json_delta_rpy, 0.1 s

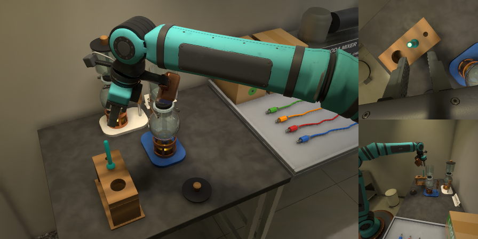R 738 307 293, 24 21 -95, 67 -74 1, 28. Camera 201 623 811, 53 -54 -66, -71 -70 0

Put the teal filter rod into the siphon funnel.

{"arm": {"position": {"x": 1.0, "y": 4.6, "z": -8.7}, "rotation": {"roll": -0.2, "pitch": 0.2, "yaw": 0.2}}}
